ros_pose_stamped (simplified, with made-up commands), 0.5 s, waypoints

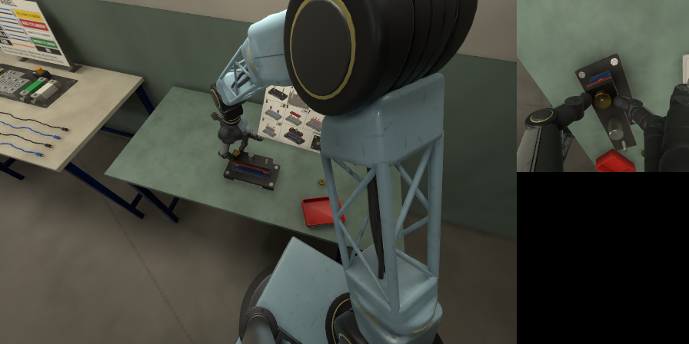R 374 578 143, -1 0 -100, 99 -17 -1, 35, tips 0 -30 175, 30 115 165, 0 28 177, -30 114 166. Camera -2 239 821, 43 27 -86, 53 -85 0
pose: {position: {x: 0.3742, y: 0.5785, z: 0.1428}, orientation: {x: -0.765, y: -0.644, z: 0.002, w: 0.003}}
gripper: {position: 0.0348}
thumb: {thumb_x: 0.0000, thumb_y: -0.0300, thumb_z: 0.1755}
index: {index_x: 0.0303, index_y: 0.1153, index_z: 0.1650}
middle: {middle_x: 0.0000, middle_y: 0.0281, middle_z: 0.1775}
ring: {ring_x: -0.0303, ring_y: 0.1137, ring_z: 0.1663}

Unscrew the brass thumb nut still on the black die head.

pose: {position: {x: 0.3732, y: 0.5796, z: 0.1420}, orientation: {x: -0.917, y: -0.398, z: -0.001, w: 0.003}}
gripper: {position: 0.0224}
thumb: {thumb_x: 0.0000, thumb_y: -0.0240, thumb_z: 0.1760}
index: {index_x: 0.0303, index_y: 0.1245, index_z: 0.1567}
middle: {middle_x: 0.0000, middle_y: 0.0212, middle_z: 0.1773}
ring: {ring_x: -0.0303, ring_y: 0.1245, ring_z: 0.1576}
